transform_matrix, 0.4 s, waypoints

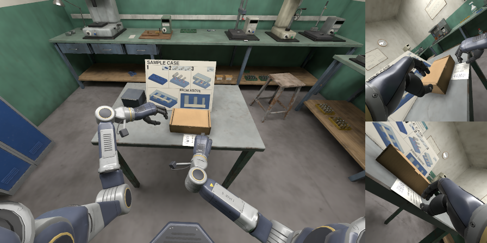R 506 -79 25, 61 -25 -75, 77 -5 64, 14, tips 15 32 124, 24 62 126, 6 61 125, -10 40 66, -21 40 59. L 561 120 127, 28 -50 -82, -41 71 -57, 30, tips 15 -24 124, 24 -69 125, 7 -69 125, -10 -41 66, -21 -39 59. Base. Camera 113 3 594, 69 2 -73, 3 -100 0
right matrix: 0.197 0.765 0.613 0.506 0.967 -0.048 -0.251 -0.079 -0.163 0.642 -0.749 0.025; gripper: 0.014; thumb: 0.015 0.032 0.124; index: 0.024 0.062 0.126; middle: 0.006 0.061 0.125; ring: -0.010 0.040 0.066; little: -0.021 0.040 0.059
left matrix: -0.868 -0.408 0.282 0.561 -0.496 0.711 -0.499 0.120 0.003 -0.573 -0.819 0.127; gripper: 0.030; thumb: 0.015 -0.024 0.124; index: 0.024 -0.069 0.125; middle: 0.007 -0.069 0.125; ring: -0.010 -0.041 0.066; little: -0.021 -0.039 0.059
base: 0.000 0.000 0.000

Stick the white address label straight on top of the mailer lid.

right matrix: 0.198 0.766 0.612 0.508 0.967 -0.048 -0.252 -0.079 -0.163 0.641 -0.750 0.023; gripper: 0.000; thumb: 0.015 0.040 0.124; index: 0.024 0.052 0.125; middle: 0.006 0.053 0.125
left matrix: -0.868 -0.408 0.283 0.561 -0.496 0.710 -0.499 0.120 0.002 -0.574 -0.819 0.127; index: 0.023 -0.070 0.125; little: -0.021 -0.039 0.060
